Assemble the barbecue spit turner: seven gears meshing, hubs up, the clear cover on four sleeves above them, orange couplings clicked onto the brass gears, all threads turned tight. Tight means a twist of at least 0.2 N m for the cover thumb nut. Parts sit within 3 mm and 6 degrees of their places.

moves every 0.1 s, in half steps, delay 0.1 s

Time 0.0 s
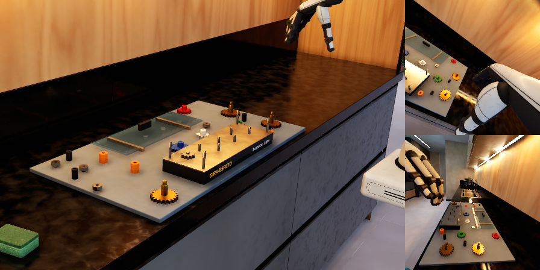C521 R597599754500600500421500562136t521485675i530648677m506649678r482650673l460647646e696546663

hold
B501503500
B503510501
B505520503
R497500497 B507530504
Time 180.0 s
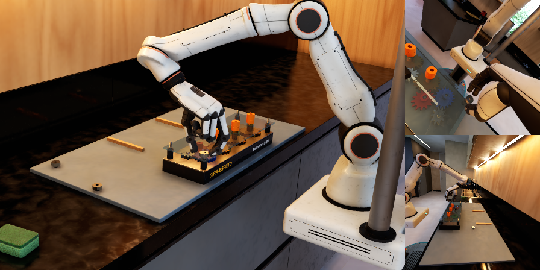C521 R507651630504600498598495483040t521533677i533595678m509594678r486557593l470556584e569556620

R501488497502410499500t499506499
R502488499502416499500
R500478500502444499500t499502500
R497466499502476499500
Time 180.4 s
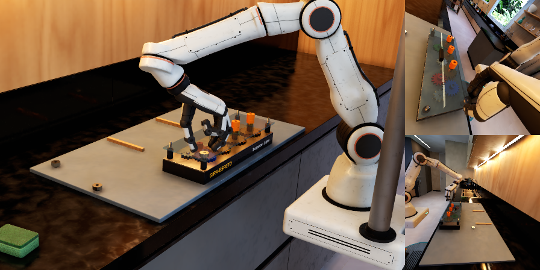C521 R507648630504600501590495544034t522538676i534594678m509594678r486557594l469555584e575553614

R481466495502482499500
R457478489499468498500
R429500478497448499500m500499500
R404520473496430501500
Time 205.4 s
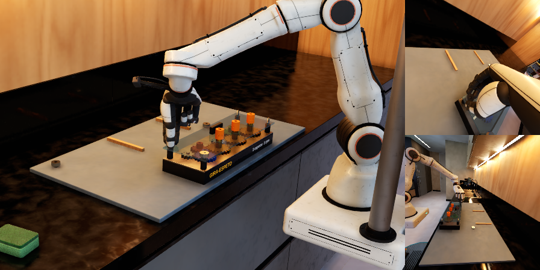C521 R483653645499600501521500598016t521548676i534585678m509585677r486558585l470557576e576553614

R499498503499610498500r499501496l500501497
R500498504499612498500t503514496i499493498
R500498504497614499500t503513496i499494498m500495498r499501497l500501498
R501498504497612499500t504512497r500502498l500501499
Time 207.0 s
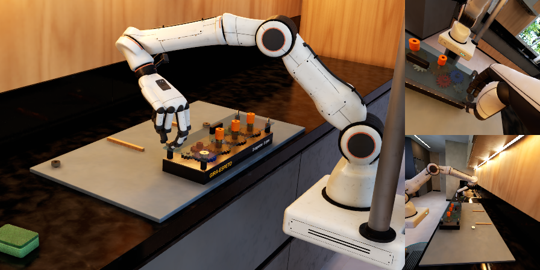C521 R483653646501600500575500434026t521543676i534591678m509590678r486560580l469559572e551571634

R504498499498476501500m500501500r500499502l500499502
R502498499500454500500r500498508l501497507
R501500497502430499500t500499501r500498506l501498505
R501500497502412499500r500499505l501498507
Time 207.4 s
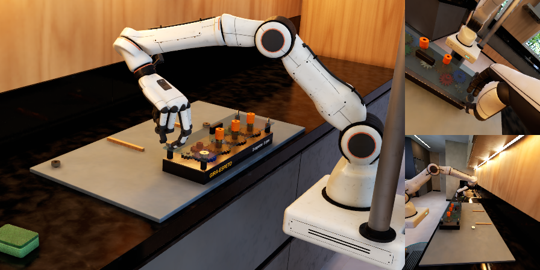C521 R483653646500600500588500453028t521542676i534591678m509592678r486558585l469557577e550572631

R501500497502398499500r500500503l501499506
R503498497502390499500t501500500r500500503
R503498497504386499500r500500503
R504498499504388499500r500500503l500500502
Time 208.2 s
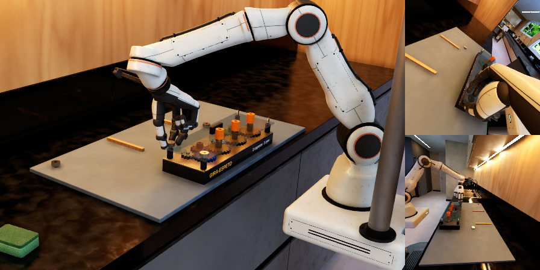C521 R483654646501600500543500590029t521541677i534591678m509592678r486557593l469556585e573554615

R504496499501396502500
R504496499501398502500
R506496498500404504500t500506500i500494500m500495500
R506498500500406504500
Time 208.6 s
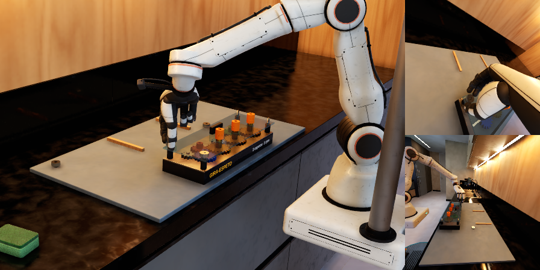C521 R483653645502600500467500594029t521542677i534591678m509592678r486557593l469556585e595546616

R506498500500414504500t500506500m500495500
R504498500499430503500t500503499m500499499
R503498503499458503500t500508497i499495498m500497498r500500498l501500498
R503498501500500504500t500514495i498492497m500494497r500500496l501501496
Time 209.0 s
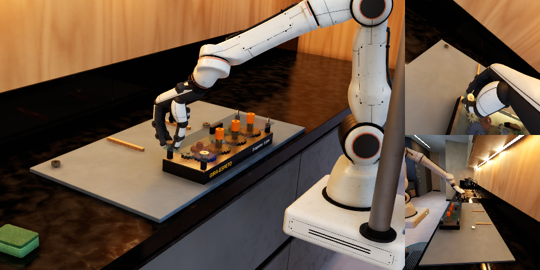C521 R483653645502600500421501561019t522547677i534587679m509587678r486557593l470556585e605545617

R502496499499540503500t500515495i498492497r500500496
R500496500501570502500t500515496m500494498r500500496l501501496
R499496503500586500500t501514496i498491497r500500496l501501497
R499496503502594499500r500500496l501501497
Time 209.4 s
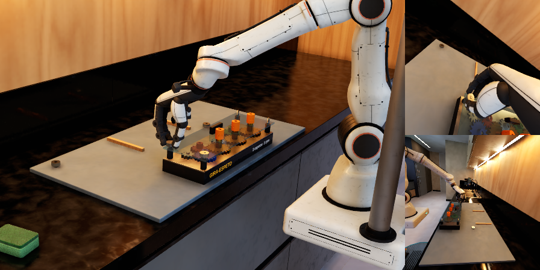C521 R483654645499600500446500584016t521548676i534586678m509586677r486557588l470557580e598546616

R499496503501596497500r499501496l500501497
R499496503501598497500t502516495r499501496l500500497
R499496503499604498500r500501496l500500497
R501496502499608498500i499493498r500501496l500501497
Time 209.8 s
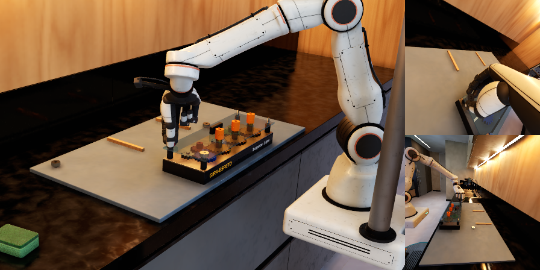C521 R483653645499600500516500599016t521548676i534585678m509586677r486558584l470558576e577552614

R501496504499610496500
R501496504499612496500
R501498504497612499500t502515495r499502499l500501498
R503498503497612499500
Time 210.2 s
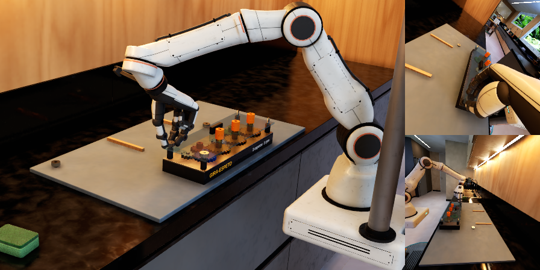C521 R482653645500600502584499554016t521548676i534585678m509586677r486559580l469559573e556565619

R503498503497614499500
R503498503496610500500
R503496503496600501500
R503496503496590501500t502509498i499496499m500496499
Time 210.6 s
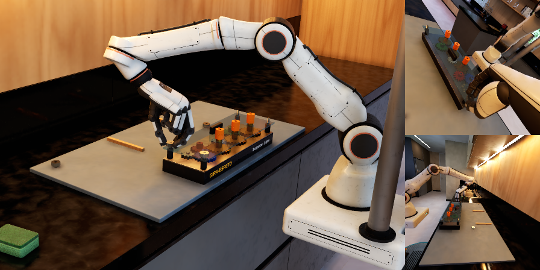C521 R482654646501600502597499475016t521548676i534584678m509586677r485560580l469560572e549573629

R503496501497572503500t500502500i500499500m500499500
R503496501497548503500t500499500i500501500m500501500
R503496501497522503500t500499500i500501500m500501500
Rt501498500i500502500m500502500
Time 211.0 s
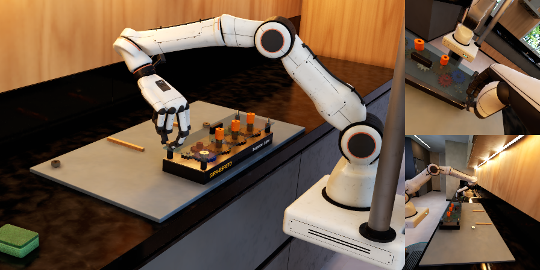C521 R483653646502600501575499434019t520546676i535586678m509588678r485560580l469560572e551572634

Rt501498500i500503500m500502500
Rt500497499i500503499m500503499
R504498500498500501500t500498500m500502500
R504498500498498501500t500498500i500502500r500499502l501498504
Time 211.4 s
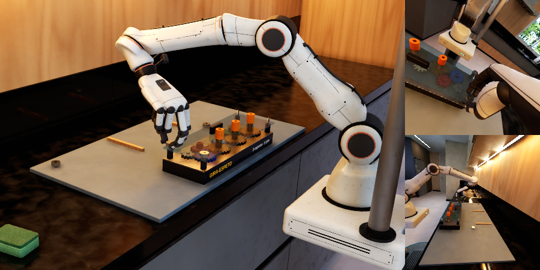C521 R482653646501600500575500434024t521544676i534589677m509590677r485560580l469560572e551572634

R503498501499482498500t500498501i499502501r500497509l500498504
R500498500499460498500r501498509l500497508
R499500498499440496500m500501500r501499505l500499505
R501500497499426496500r500500503l501500505
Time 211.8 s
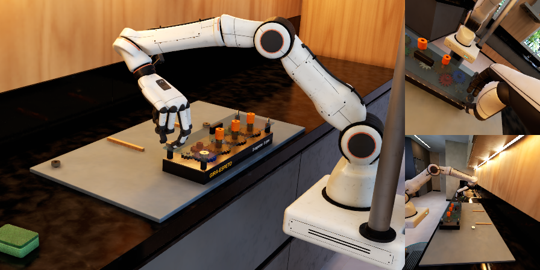C521 R482653646501600499587498450028t521542677i534591678m509591678r486558588l469557578e549574632

R501502497500414496500r499500503l501500502
R501500497502402495500l501500502
R500498496502394495500r500500503l500500502
R502498495503392497500r500500503l500500502
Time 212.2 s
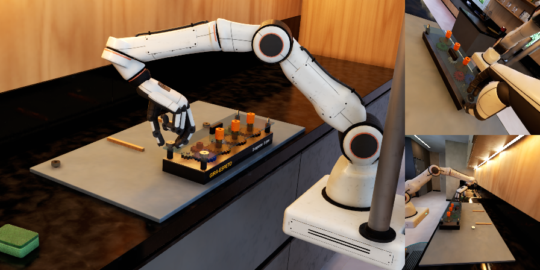C521 R482653646504600500599496515029t521542677i534591678m509592678r486558591l469557582e550571622

R505498496504390499500
R506496498503394501500l501499501
R506496498503394501500l501499501
R505496496503398501500
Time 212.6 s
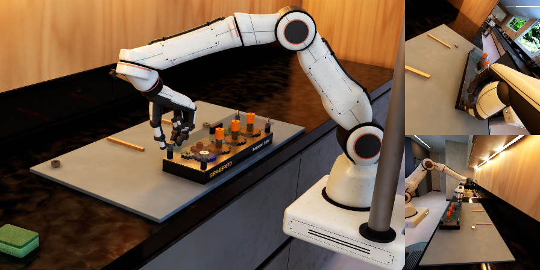C521 R482654646503600504558495582029t521542677i534591678m509592678r486557594l469556584e567557614

R505496496503402501500
R506496498501404502500
R506496500501406502500
R508496499501406502500t501505500i500495500m500496500
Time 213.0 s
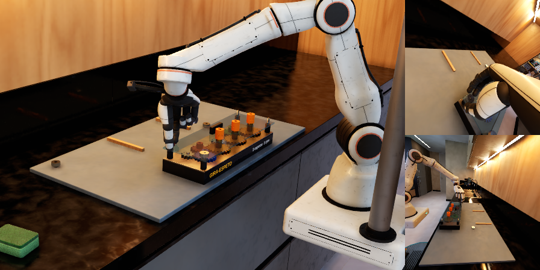C521 R483654645501600505487495599029t521541677i534591678m509592678r486557594l470556584e589548615

R509498501499408503500t499502500i500494500m500495500
R510498503499410503500i500494500m500495500
R510500505499426503500t492501499i500494500m500501500
R511498506501448504500i500494500m500501500
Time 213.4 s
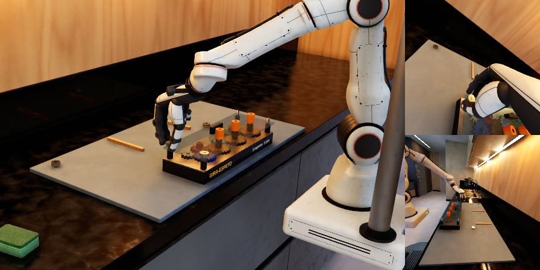C521 R482653644497600504429496570023t534542677i534585678m509589678r486557594l470556584e605545616

R509498507501490502500i500494500
R509500507500530500500i500494500
R507500506500560500500t486502499i500497499m500497499
R504500505502578499500t489514496i498493497m499492497r500500497l501500498
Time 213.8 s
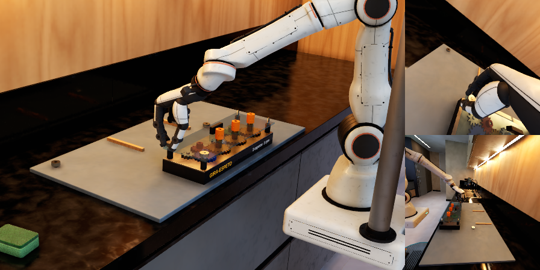C521 R483653644496600503431495572021t533542677i534580679m509590678r486557594l470556584e604545616

R504500505503588497500t493528491i497488494m499487494r500500496l501500496
R503500503501592497500t498535487i496482492m499484492r500500496
R503500503501594497500m500486494r500500496l501501496
R503500503500594496500i495483493r500500496l501501496
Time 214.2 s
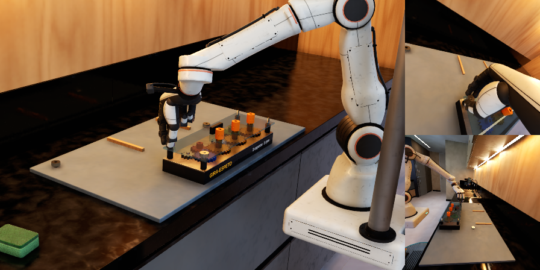C521 R482653645498600505490495599012t525549675i535579678m508586676r486557590l470556581e584549614

R503498503500598496500t500530488r500501496
R505498502499604496500m499485494r500501496l500501497
R507500502499606498500t500529489m499484493r500501496l500501497
R506500500499608498500
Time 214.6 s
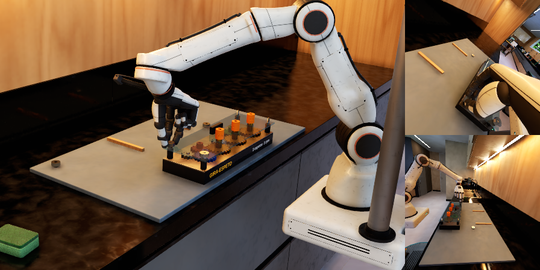C521 R482653646502600505560494580010t525550675i533577677m509587677r486558585l470558576e561561615

R508500499497610499500r500501496l500501497
R507500497496610500500i497487495
R507502495496614500500
R505502492496604500500t500528489i498490496m499479490r499502498l500501499
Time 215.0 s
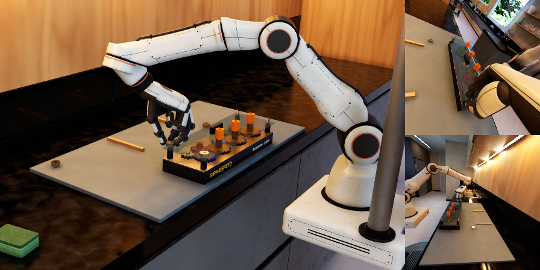C521 R482653648505600503599495511003t527555674i532571675m509589678r486559581l469559573e547574625

R503506490496590500500i499492497m498480491
R502508493496580500500m498482493r499502499
R500510494494568500500t499519493i498491497m498485495
R500512494496552501500t499517493i498493497m499487495l501499501
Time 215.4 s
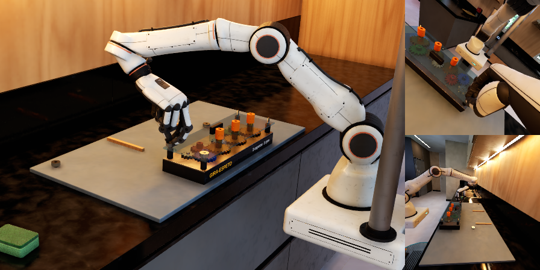C521 R483652647505600499585495448000t525557673i533570676m509586677r486560580l469560572e548575634

R500512494496528501500m499486495r500500501
R498514494t500515494m499487495
R498514494496502501500t500511496i498496498m500490496r500500501l501499501
Rt499506498i499498499m500492497r500500502l501499502
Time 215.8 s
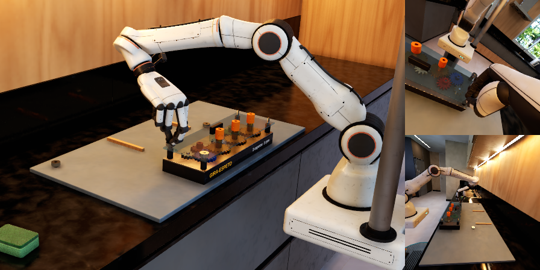C521 R483652647505600497575495434000t524557673i533571676m509586677r486560581l469559573e549574636

Rt499501500i499500500m500494498r500499503l501499503
Rt499498501i500501501m500495499
R498512494t498495502i500506502m500498500r500498503l501499502
R498510494500496500500t498488503i501515502m500503501r500497505l500499502
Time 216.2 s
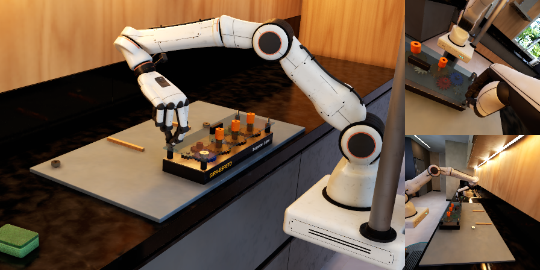C521 R483652647505600497575495434001t524556674i533572676m509586677r486559584l470558576e549574636

R498506494500478500500t498484503i501516501m500507500r500496506l501498508
R498502494498460501500t497482503i501516501r500499508l500499507
R499496496500442500500t498487501i500511500m500505500r500501505
R501490497500432500500t499496500i500506500m500501500r500501502l500500502
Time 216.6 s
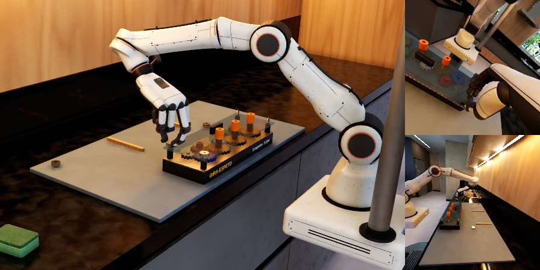C521 R482652646505600497587494450029t522541677i534590678m509592677r486556592l470556583e547576632

R500490496502422499500t500501500i500502500r500501501
R501490497502410499500
R503488497502398499500
R505490496502396499500
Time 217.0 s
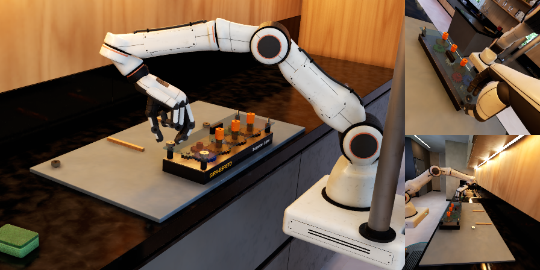C521 R482650646505600500599495510032t521540677i534593678m509593677r486557593l470556585e549571623

R505496496502400499500
R503504497503410501500
R503510497503424501500
R503510497503444501500
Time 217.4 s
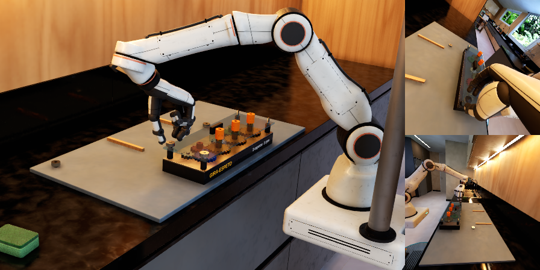C521 R482650645504600503569495573032t521540677i534593678m509593677r486557594l470556585e562560615

R504512499503466501500t500505500i500496500m500496500
R504512500
R503510501t500505500i500496500m500496500
R503504501500502500500t500505500i500496500m500496500
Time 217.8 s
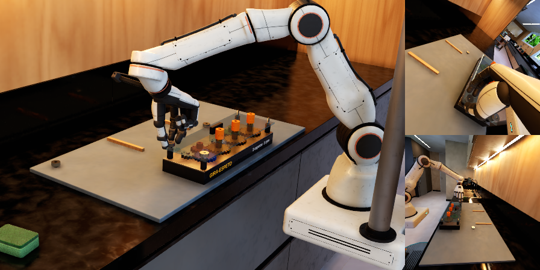C521 R483653645503600505552494585024t521544677i534590678m509589677r486557594l470556585e566558614

R503500501500510500500t500504500i500496500m500496500
R503498501500522500500t500499500i500496500m500496500
R501498502500548500500i500496500m500501500
R501498504500580500500i500498500
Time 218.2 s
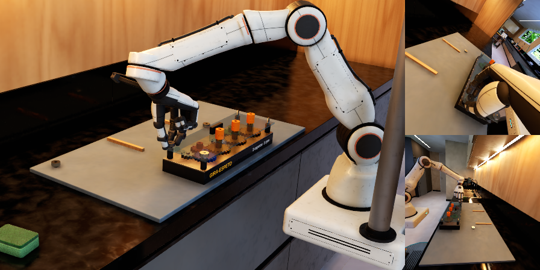C521 R483653645504600505563494578020t521545677i534586678m509587678r486557594l470556585e561561615

R501500504500600500500t501515496i498495498m499494497r500500498l501500499
R501502504498608501500t503528491i497489496m499487495r500500496l501500496
R501502504498606501500t504537486i497484494m499482493r500500496
R504502505496608501500m499483493r500500496l501501496
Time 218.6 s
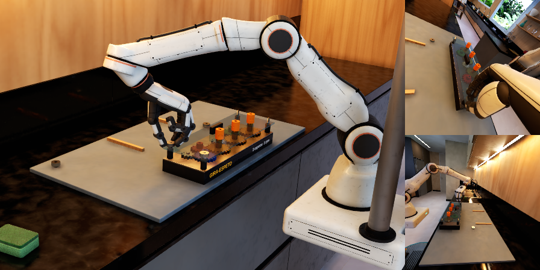C521 R482653646505600503599494516015t520549676i533583677m509587678r486557591l470556582e547573624

R504500500496602501500t507533487m499481492r500500496l501501496
R506500498496590500500t511532488i497488495m499480491r500500496
R505500496496578501500r500501496l500501497
R504498500496554501500t515533488i496487495r500501496l500501497
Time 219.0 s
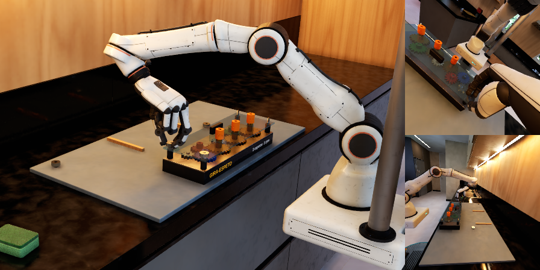C521 R483654646506600499585494448013t513550675i535582677m509586678r486557586l470557578e548576634

R504498499496524501500
Rr499501496l500501497
R500498496499502503500
hold
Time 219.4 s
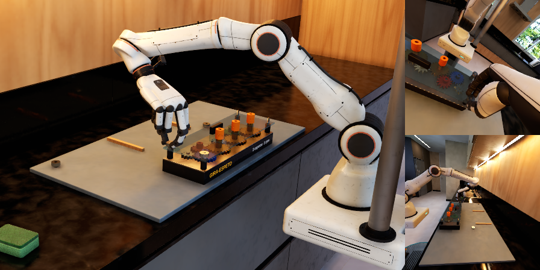C521 R483654647505600497575494434013t517550676i534581677m509587678r486558582l470558574e549575636

Rt513533487m499480490r500502499l500501498
Rt512530489i497489496m499481492l500501499
Rt506514496i498495498m499491496r500501500
R500496496t499500500i500501500m500500501r500499501l500499501
R500492496500488500500t499499500m500501500
R500488496500468500500t500498500i500502500m500501500
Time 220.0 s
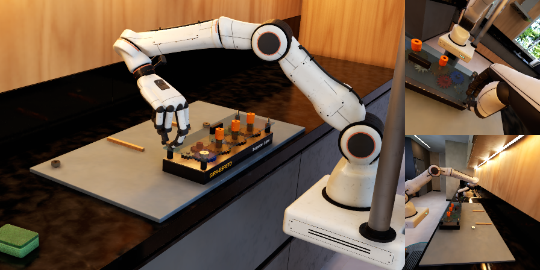C521 R483653647505600497576494435016t517548676i535582677m509589679r486559581l469559573e549575635

R500488496500450500500t500499499m500502499
R501490497500438500500t500497500i500503500m500504500
R503490497500428500500t502492500i500508500m500506499r500499503l501500502
R504490499502416499500t503493501i499509501m500503500r500499508l501498508
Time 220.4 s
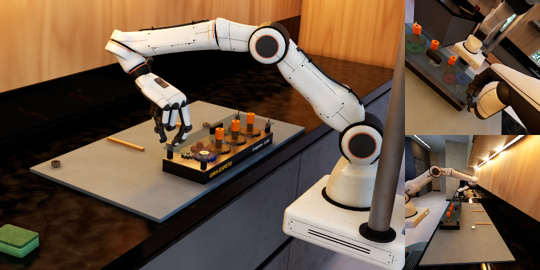C521 R482651646505600498595495469021t517546676i535585677m509592678r486558581l469558573e547575629

R504488499502412499500t504495501
R504488499502414499500l500499503
R504482499504428499500i500501500r500500503l500500502
R506472498504458499500r500500503l500500502
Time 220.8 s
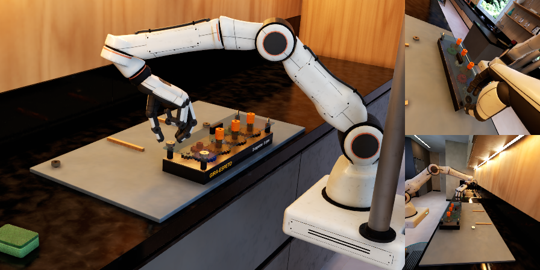C521 R482649646505600501595495530033t521539677i533593678m509594678r486557589l469556580e552568620

R509464496502482499500t501501499m500499499
R520468490500476500500t501501500r500500503l501500502
R531478481500458500500l501500502
R539490474501438502500
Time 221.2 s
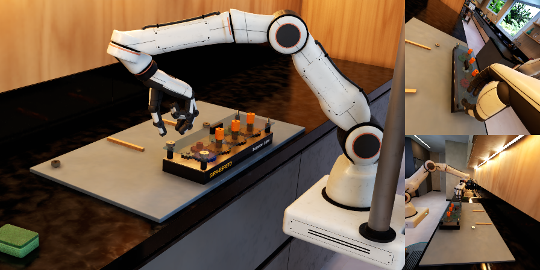C521 R485643644505600502586495551032t521540677i534593678m509593677r486557593l469556583e560561617

R544500470501426502500l500499501
R552508467501420502500
R553510466500420500500
R552508467500422500500
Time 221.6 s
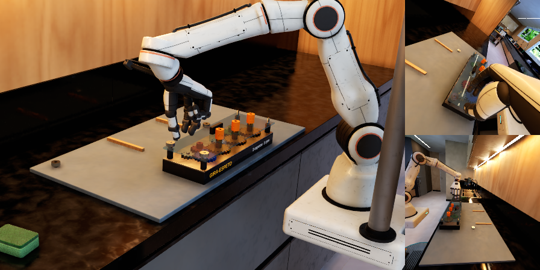C521 R494644638502600504545495589032t522540677i534593678m509593677r486557593l469555584e584549613

R551508465500422500500
R548508469503428501500
R541506473503438501500
R531504481500454500500
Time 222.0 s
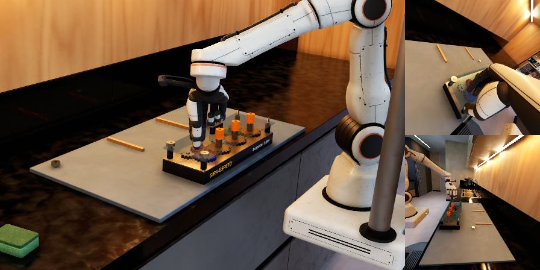C521 R504646631499600506491494599032t522540677i534593678m509593677r486557593l469555584e609544615

R522502489500470500500
R510500494500484500500
hold
R501500502
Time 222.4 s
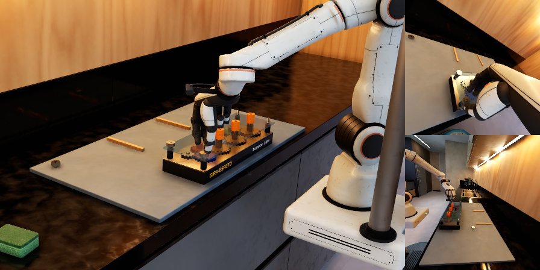C521 R508647628498600506471494595032t522540677i534593678m509593677r486557593l469555584e616544617

hold
hold
R503500501
R503510501
